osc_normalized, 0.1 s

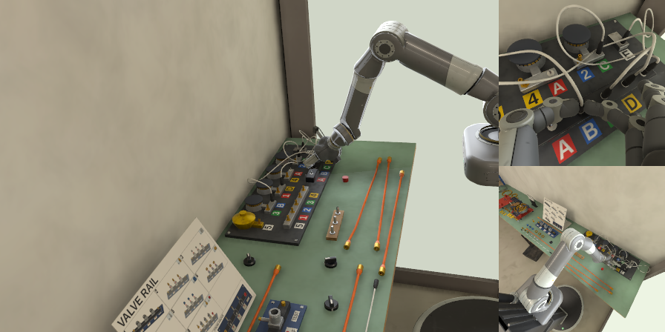R 713 -242 61, 58 -41 -70, -56 -83 2, 4, tips 0 -16 158, 30 95 176, 0 12 160, -30 95 176. Base. Camera 273 1548 1019, 33 -82 -46, -94 -32 -12

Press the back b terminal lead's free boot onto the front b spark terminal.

[-0.006, 0.001, 0.008, 0.000, 0.000, 0.000, 0.88, 0.000, -0.008, 0.000, 0.000, 0.000, 0.000, 0.000, 0.013, 0.001, 0.000, 0.000, 0.000, 0.000, 0.000, 0.000]
